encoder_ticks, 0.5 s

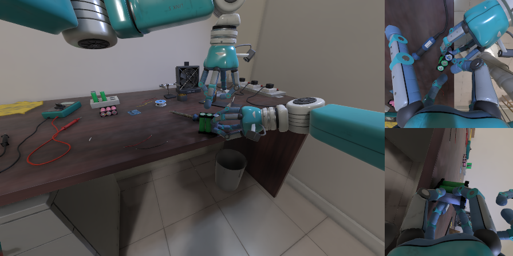R joints 60 -8 -25 31 97 -63 -45, 507 171 797, -13 94 -31, 68 31 66, 24, tips 0 -18 123, 19 0 123, 0 19 123, -19 0 123. L joints 72 42 -56 90 -101 100 -23, 504 176 880, 0 1 -100, 14 -99 -1, 13, tips 0 13 112, 93 0 111, 0 -13 111, -93 0 111. Torso joints 374. Camera 155 47 991, 74 45 -49, 52 -86 0
2732,1959,1766,2397,3147,1334,1535,24,0,-18,123,19,0,123,0,19,123,-19,0,123,2871,2527,1415,3075,902,3186,1786,13,0,13,112,93,0,111,0,-13,111,-93,0,111,374

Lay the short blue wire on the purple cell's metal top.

2732,1959,1766,2397,3147,1333,1535,9,0,-13,121,13,0,121,-2,12,120,-12,0,120,2875,2526,1416,3074,905,3189,1786,13,0,14,112,95,0,109,0,-13,111,-94,0,110,374
